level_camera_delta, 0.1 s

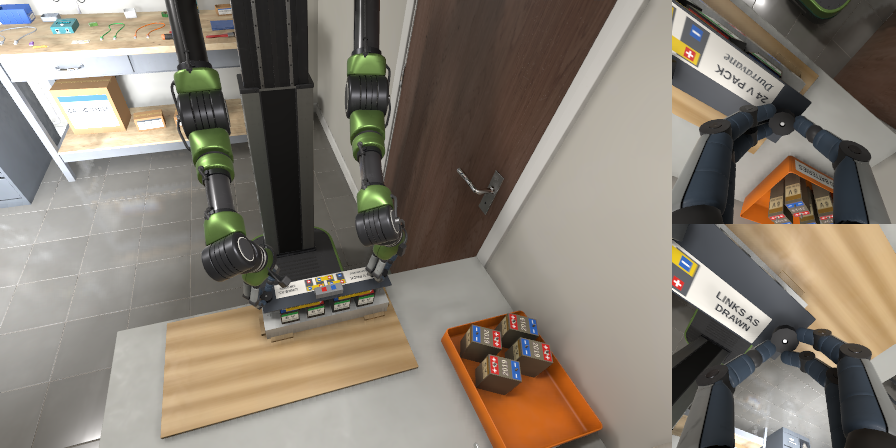R -144 743 454, -1 100 0, -47 -1 -88, 12, tips 0 -17 143, 12 20 146, -12 3 140. L 155 743 532, -1 100 0, 69 1 72, 19, tips 0 18 144, 12 -17 146, -12 -18 146. Base. Camera 901, 3 73 68, 100 -4 0

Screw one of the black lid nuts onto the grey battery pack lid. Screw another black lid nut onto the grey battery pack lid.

R505500499500557499488t500512495i500484494m500508504 L499499502500556499485t500493498i500504498m500507498 B500500500
